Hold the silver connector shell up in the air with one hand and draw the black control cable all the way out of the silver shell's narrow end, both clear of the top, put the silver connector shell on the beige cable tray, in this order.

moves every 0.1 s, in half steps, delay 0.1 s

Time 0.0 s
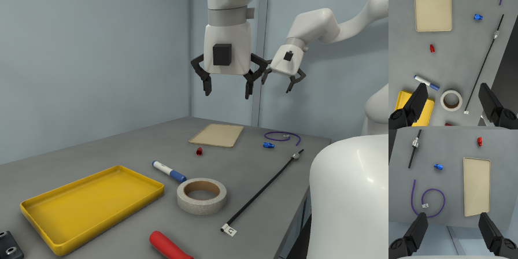C515 R577520458460589480412469536089e677464394 L519517377509593535593505465089e548467254

hold
R503506486499502497500 L508508496500502500500
R504516463497506497500 L520520490500508500500
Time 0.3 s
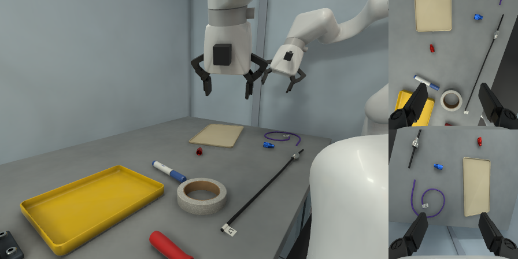C515 R577520458460589480412469536089e677464394 L519518377509593535593505465089e548467254

R508530433496510494500 L540538482500512500500
R510542413494514494460 L552550477500514500460
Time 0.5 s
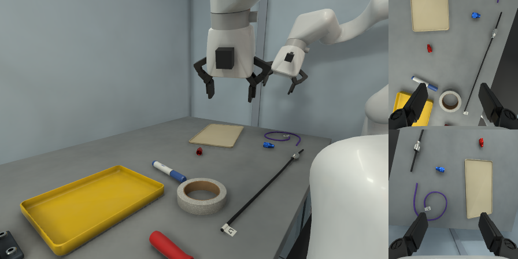C515 R577522453461590480413471539089e678465393 L521520376510593535592505462089e548468253

R511550398492514491460 L559560475500516500460
R510552394492514491460 L561562476500516500460
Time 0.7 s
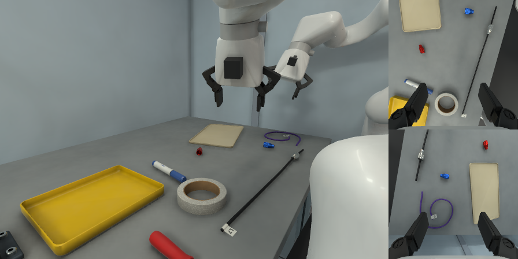C515 R578526444462590480414474544082e682468389 L527525374512593534590505457084e548470250

R508554395492512493472 L561564476500516500460
R509556398494512494500e546550469 L558566477500516500477
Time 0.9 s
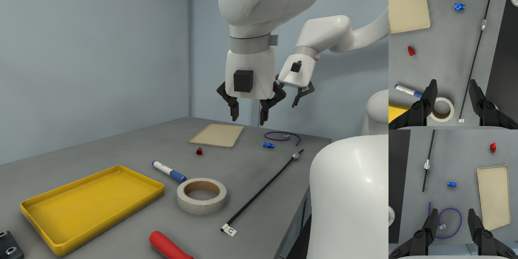C515 R579531433464591479416478549047e687473385 L533532371513593534588505452048e547472247

R506560399492512493500e544548477 L554568482500514500500
R504562400492514493500 L554572484500514500500
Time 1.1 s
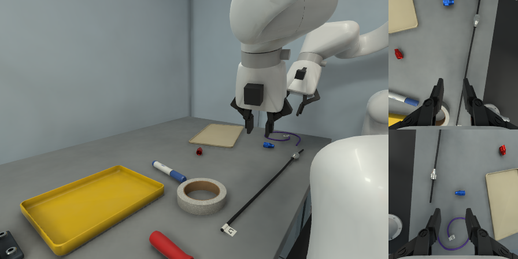C515 R580537423466591479417481553046e692478382 L539538369515593533585505447036e546474244

R501566410492514493500 L549568491502516501500
R497566421492512493500 L540566494502516501500
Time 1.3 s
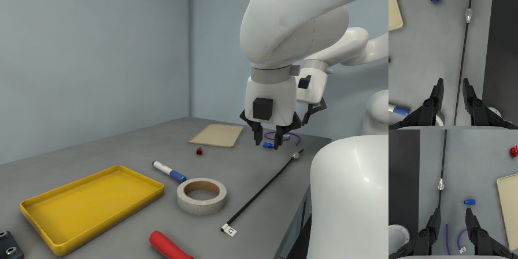C515 R580544413467592478420485557046e696482380 L544546368516593532582505443036e545475243

R494558441494512494500 L529556501502514501500
R492550461494510494500 L520546504500510500500
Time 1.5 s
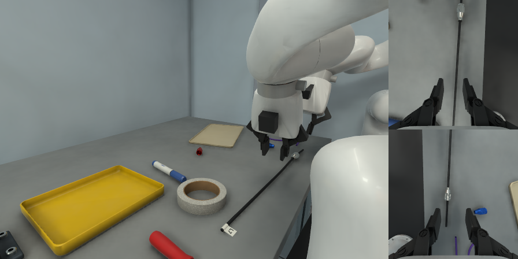C515 R580550406469592478422488561046e698483381 L548552368518593531579506439036e542474244

R492532478 L511528506501508498500
R496516492496502499500
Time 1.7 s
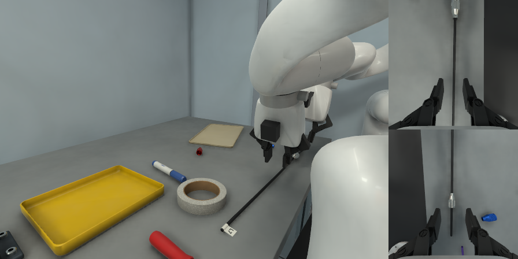C515 R579555402470593477424491564046e698482383 L550556368519593530577506436036e541472247

hold
hold
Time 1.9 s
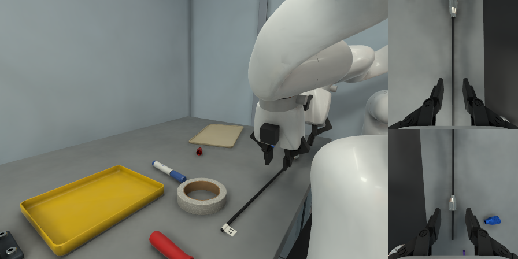C515 R579556402470593477424491564046e697481384 L550557368520593530576505435036e540471249

hold
R496514494e494496498 L503514505
R491528491 L508530509
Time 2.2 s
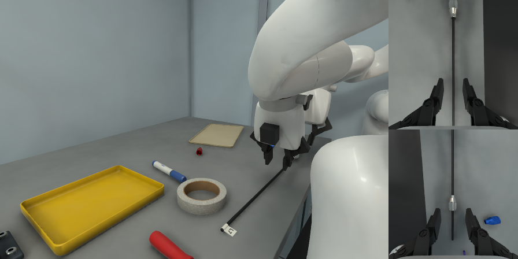C515 R579556402470592477424492564046e697480384 L550557368520593530576505435036e540471249

R489540490 L509542509
R489536490 L507536511
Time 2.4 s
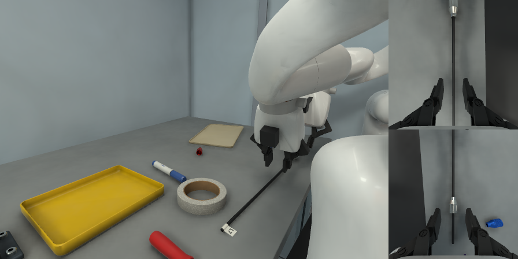C515 R578559401470592477424492564046e695479384 L550560369520593530576505435036e539469252

R494528492 L506528506
R496516494 L503516503
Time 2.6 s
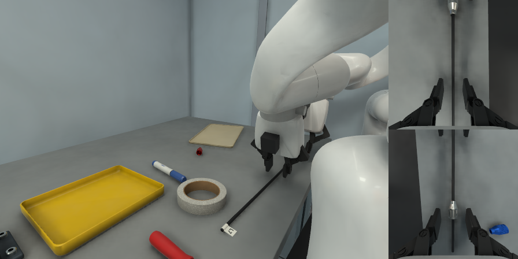C515 R577562400470593476424492564046e692476385 L551563370520593530576505435036e538466256

L501506503
hold
